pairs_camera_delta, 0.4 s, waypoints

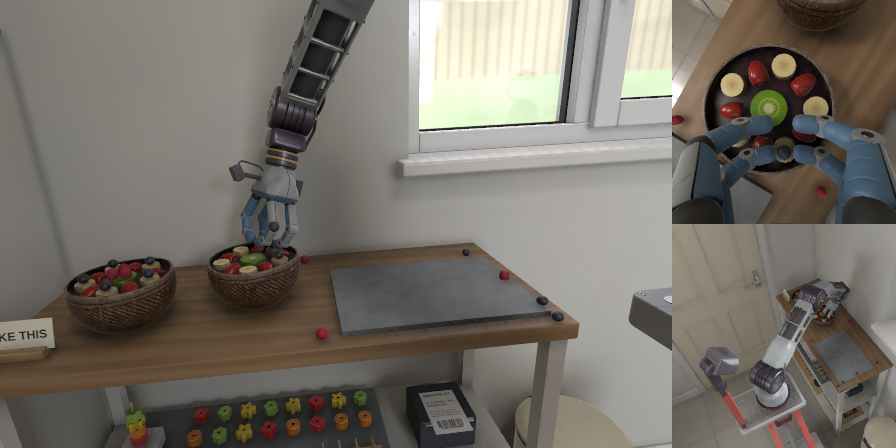R -136 41 714, -22 97 7, -60 -19 78, 18, tips 18 -18 131, 18 17 130, -18 17 130, -18 -17 130. Camera 329, -5 -96 -29

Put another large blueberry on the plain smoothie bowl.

position x=+2 y=-8 z=-2 rotation rx=+0.2 ry=+0.5 rz=+0.7 grip=+3 thumb thumb_x=+0 thumb_y=-1 thumb_z=+0 index index_x=+0 index_y=+3 index_z=+0 middle middle_x=+0 middle_y=+3 middle_z=+1 ring ring_x=+0 ring_y=-2 ring_z=+1
